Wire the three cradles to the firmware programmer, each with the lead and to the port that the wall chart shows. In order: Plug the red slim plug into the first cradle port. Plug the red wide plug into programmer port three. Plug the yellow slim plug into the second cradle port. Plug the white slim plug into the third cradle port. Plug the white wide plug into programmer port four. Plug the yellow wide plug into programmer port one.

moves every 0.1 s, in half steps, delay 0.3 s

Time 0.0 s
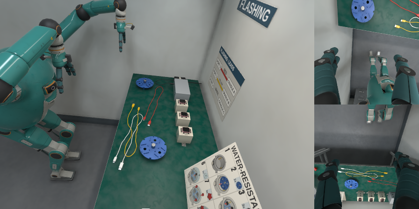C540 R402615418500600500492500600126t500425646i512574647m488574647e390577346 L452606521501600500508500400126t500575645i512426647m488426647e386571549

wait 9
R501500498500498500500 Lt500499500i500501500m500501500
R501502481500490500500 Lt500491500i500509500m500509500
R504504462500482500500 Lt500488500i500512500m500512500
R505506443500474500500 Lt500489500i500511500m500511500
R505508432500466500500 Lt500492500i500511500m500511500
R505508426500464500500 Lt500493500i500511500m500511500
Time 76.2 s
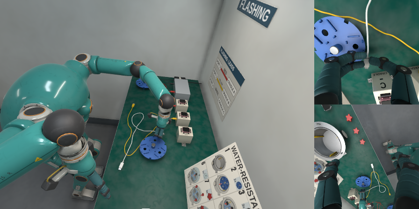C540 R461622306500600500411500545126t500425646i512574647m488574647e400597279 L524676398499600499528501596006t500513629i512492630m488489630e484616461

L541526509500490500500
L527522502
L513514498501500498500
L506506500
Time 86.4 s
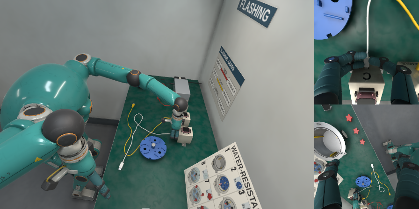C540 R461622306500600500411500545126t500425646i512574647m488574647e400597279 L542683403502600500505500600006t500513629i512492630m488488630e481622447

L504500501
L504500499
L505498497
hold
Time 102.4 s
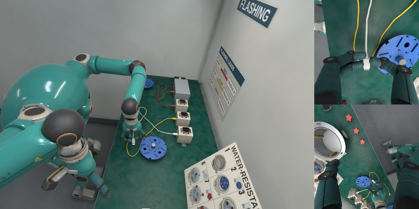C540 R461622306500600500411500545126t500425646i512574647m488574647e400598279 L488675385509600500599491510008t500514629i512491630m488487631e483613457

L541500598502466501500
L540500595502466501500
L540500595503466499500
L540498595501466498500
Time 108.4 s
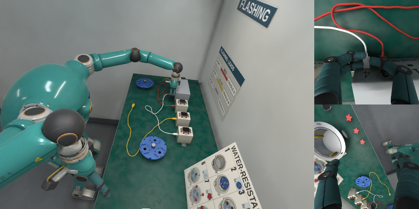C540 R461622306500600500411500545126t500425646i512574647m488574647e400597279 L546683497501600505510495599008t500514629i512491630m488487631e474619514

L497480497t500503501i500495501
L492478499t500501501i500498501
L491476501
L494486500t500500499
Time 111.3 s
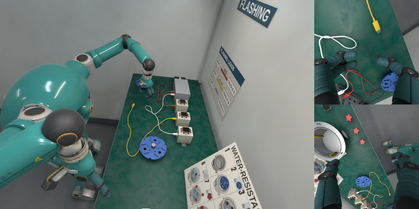C540 R461622306500600500411500545126t500425646i512574647m488574647e400598279 L494670473494600505422492562040t500529630i512472631m488472631e457605532

L451526475500462500500
L460540481500466500500
L471548484499470502500
L484544492499480502500e508512494
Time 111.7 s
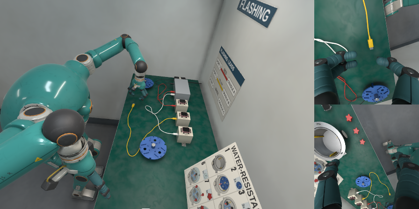C540 R461622306500600500411500545126t500425646i512574647m488574647e400598279 L482672467493600503407492537040t500529630i512472631m488472631e456605532

L492532497
L498520499
L498510499500500500500
hold
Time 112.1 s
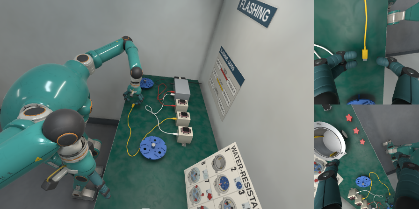C540 R461622306500600500411500545126t500425646i512574647m488574647e400597279 L477682464492600502402491519040t500529630i512472631m488472631e457607532

hold
L502500501t500495500i500505500m500505500
L503504499t500494500
L503510499i500506500m500505500
L503512499500502500500t500497500m500504500
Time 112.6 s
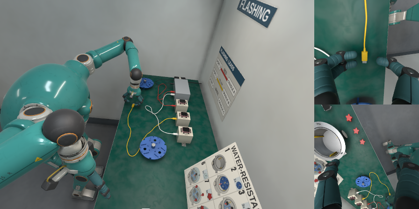C540 R461622306500600500411500545126t500425646i512574647m488574647e400597279 L476684464492600502402492519040t500529630i512472631m488472631e458608532

L503510499
L501510498t500501500m500501500
L501512498t500499499i500503499m500503499
L503512499501502498500t500500499i500501500m500501500
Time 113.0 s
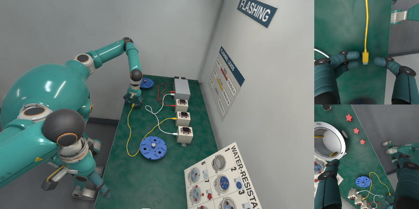C540 R461622306500600500411500545126t500425646i512574647m488574647e400597279 L477685464492600502402492520029t500524630i512478631m488478631e458609531

L503510499t500498499i500502499m500502499
L501510498t500499500i500499500m500499500
L500510500
L500510500
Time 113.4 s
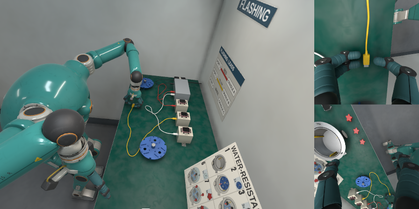C540 R461622306500600500411500545126t500425646i512574647m488574647e400597279 L477688463492600502402492520026t500523629i512480631m488480630e459611531

L500508500
L500508500
L499506502
L500500500
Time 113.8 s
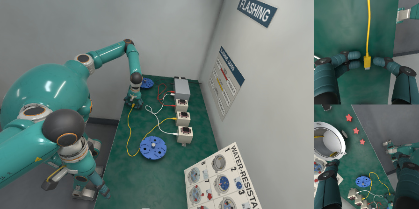C540 R461622306500600500411500545126t500425646i512574647m488574647e400597279 L478690463492600502402492521026t500522629i512480631m488480630e460612530

hold
L500500500
hold
hold
hold
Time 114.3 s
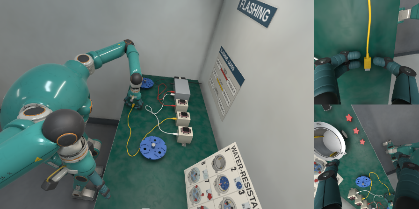C540 R461622306500600500411500545126t500425646i512574647m488574647e400597279 L478691463493600502402492521026t500522629i512480630m488480630e460612530

Lt500497500i500503500m500503500
Lt500495500i500505500m500505500
hold
Lt500496500i500505500m500505500
Li500505500m500505500
Lt500497500i500505500m500505500
Lt500502500i500505500m500502500
Li500505500m500499500
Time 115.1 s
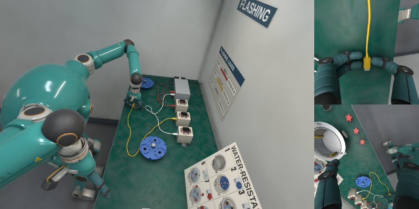C540 R461622306500600500411500545126t500425646i512574647m488574647e400597279 L478691463492600502402492521016t500517629i512484630m488484630e460612530

L499502502i500505500
Li500505500
L500502500t500498500i500499500m500501500
Lt500494498i500502498m500504498
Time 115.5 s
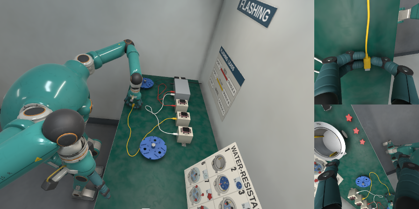C540 R461622306500600500411500545126t500425646i512574647m488574647e400597279 L478691463492600502402492521012t500518629i512490630m488487631e460612530

L500502500t500489495i500505496m500508497
Lt500487493i500509494m500510495
L500502500t500487493i500509495m500510495
Li500510495
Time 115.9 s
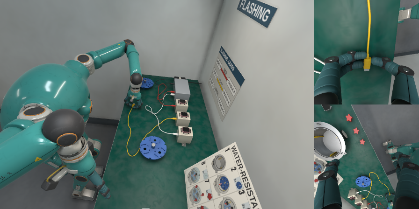C540 R461622306500600500411500545126t500425646i512574647m488574647e400597279 L478691463493600502402492521011t500517629i512492630m488487630e460612530

Lm500511495
hold
hold
L503486503
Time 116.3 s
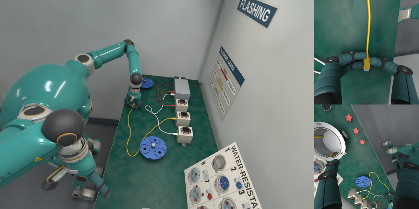C540 R461622306500600500411500545126t500425646i512574647m488574647e400597279 L478691463493600502402492521008t500515628i512492630m488487630e460612530

L508466509500502500500
L517448518498514499500
L527442528499526502500
L536450539499532502500
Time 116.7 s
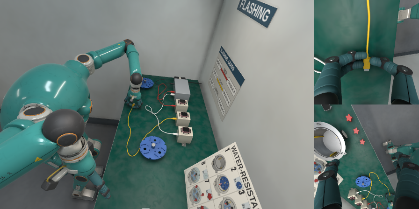C540 R461622306500600500411500545126t500425646i512574647m488574647e400597279 L478690464493600502403492521008t500515629i512493630m488487631e460612531

L544464546500536500500
L549478550500536500500
L550490552502536501500
L551498555502536501500
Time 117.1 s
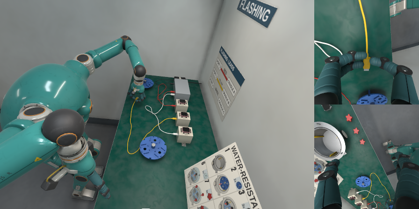C540 R461622306500600500411500545126t500425646i512574647m488574647e400597279 L483678470492600503407492537008t500515629i512493630m488487631e455607534

L551500555500536500500
L549502554501536498500e495496503
L552502553501536498500
L552500553501536498500
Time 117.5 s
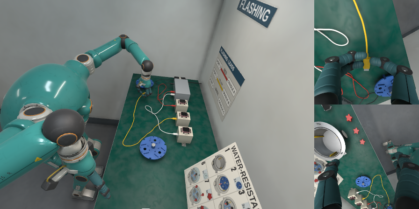C540 R461622306500600500411500545126t500425646i512574647m488574647e400597279 L494675481493600505421491560008t500515629i512493630m488487631e452607536

L549502554502534501500
L551500555502534501500
L552500553501536498500
L552500553501536498500
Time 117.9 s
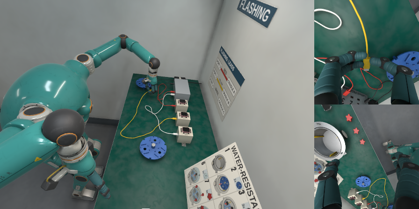C540 R461622306500600500411500545126t500425646i512574647m488574647e400597279 L506676493495600507440492579008t500515629i512493630m488487631e452607536

L551502555501536498500
L550502552501536498500
L552500553501536498500
L552504553503536499500
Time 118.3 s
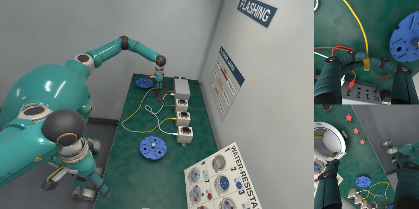C540 R461622306500600500411500545126t500425646i512574647m488574647e400597279 L517675506497600509463491592008t500515629i512493630m488487631e453609535

L553508551503534499500
L556518542501528498500e532512473
L555528531501520498500
L542526518501512498500
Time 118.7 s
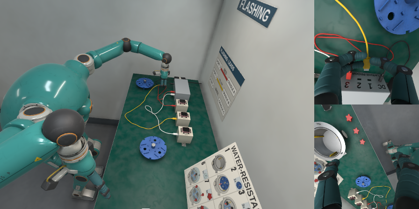C540 R461622306500600500411500545126t500425646i512574647m488574647e400597279 L528676517500600510489490599008t500515629i512493630m488487631e457612533

L525522506
L513512500
L506506500
hold
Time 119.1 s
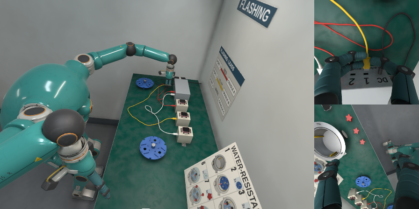C540 R461622306500600500411500545126t500425646i512574647m488574647e400597279 L540681525501600509505490599008t500515629i512493630m488487631e465616526

L500502500
hold
hold
hold
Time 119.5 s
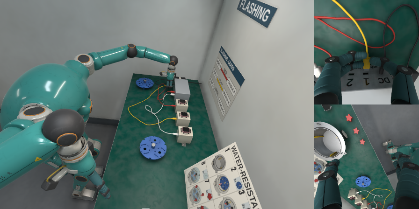C540 R461622306500600500411500545126t500425646i512574647m488574647e400597279 L541683525502600510505490599008t500515629i512493630m488487631e466617524

L502500501
L504500499
L508502496499500497500
L509502497
L508500501
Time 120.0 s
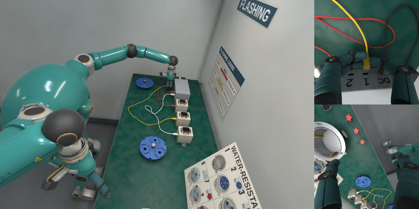C540 R461622306500600500411500545126t500425646i512574647m488574647e400597279 L542683525502599510505490599008t500515629i512493630m488487631e466617524

L508500501
L509500499
L509498499
L509498499
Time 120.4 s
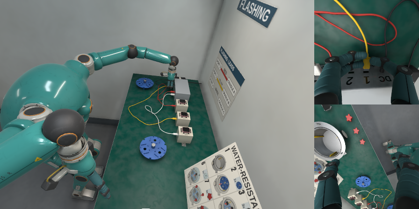C540 R461622306500600500411500545126t500425646i512574647m488574647e400597279 L543683525503600509505491599008t500515629i512493630m488487631e467618523

L511500499
L513500500
L513500500
L515500499
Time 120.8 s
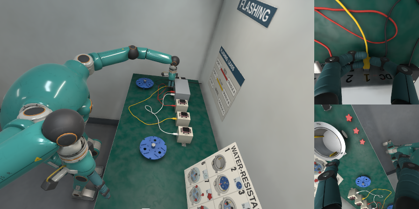C540 R461622306500600500411500545126t500425646i512574647m488574647e400597279 L545683524503600509505491599008t500515629i512493630m488487631e469618521

L517500499
L520500498
L520500498
hold
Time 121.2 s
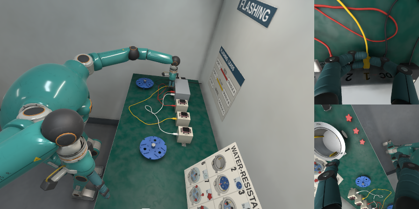C540 R460622306500600500411500545126t500425646i512574647m488574647e400597279 L546683525502600509505491599008t500514629i512493630m488487631e470619519

L513500500
L511502499
L506502500
L502500501
L500500500
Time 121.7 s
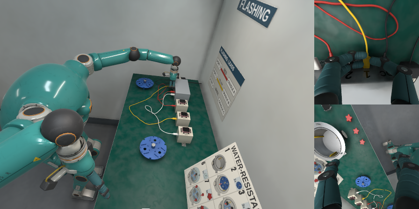C540 R460622306500600500411500545126t500425646i512574647m488574647e400597279 L547683524503600509505491599008t500514629i512493630m488487631e471619518

L498502499
L498502499
hold
hold
